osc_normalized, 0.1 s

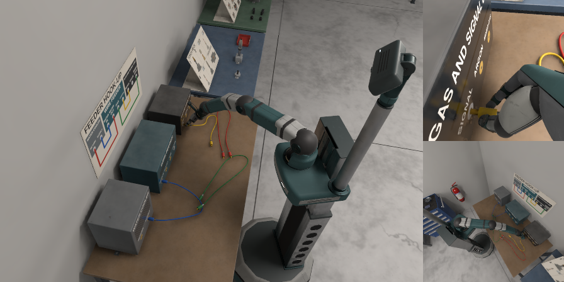R 499 -600 910, 67 7 -74, -46 -75 -48, 5, tips 16 32 124, 16 58 125, 7 46 62. Base. Camera 632 884 2438, -13 -65 -75, -99 15 4

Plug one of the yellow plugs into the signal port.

[0.009, -0.002, 0.005, 0.004, -0.003, 0.002, 1.00, 0.000, 0.000, 0.000, 0.000, 0.000, 0.000, 0.000, 0.000, 0.000, 0.000, 0.000, 0.000]
